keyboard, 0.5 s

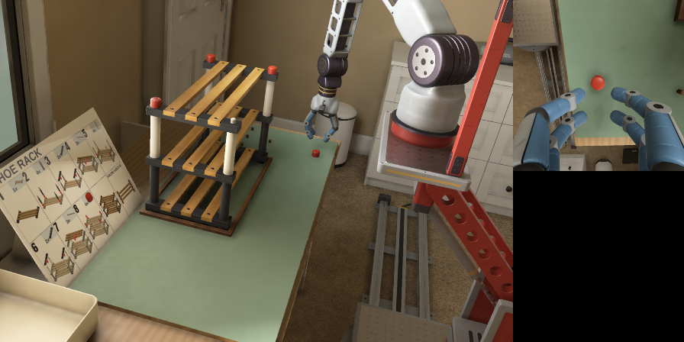R 306 769 1677, 0 100 0, -97 0 26, 34, tips 18 -25 147, 18 25 147, -18 25 147, -18 -25 147. Base. Camera 855, 5 49 87, 99 -11 0

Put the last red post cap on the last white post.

> f15
